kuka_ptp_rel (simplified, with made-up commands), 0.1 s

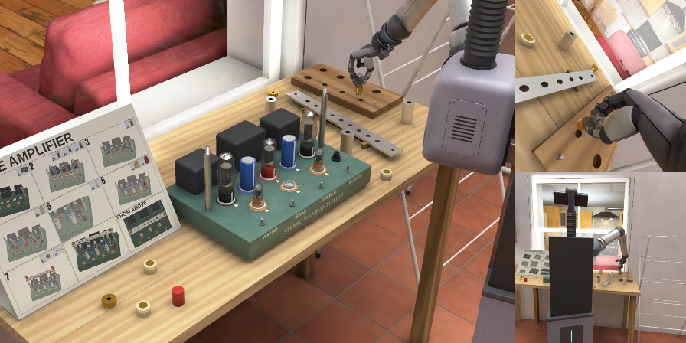R joints 149 51 -36 89 56 -17 -103, 415 -531 98, 0 0 -100, 98 -17 0, 14, tips 13 24 104, 20 50 105, 5 50 105, -9 36 47. Torso joints 816. Base. Camera -102 1449 1080, 32 -78 -54, -92 -39 2

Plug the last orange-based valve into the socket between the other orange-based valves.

PTP_REL {A1 -0.24, A2 0.25, A3 -0.13, A4 -0.50, A5 -0.11, A6 -0.52, A7 0.10}
GRIP(0.0)
SET_base({forward 7.5, left 21.1, turn_left 0.00})
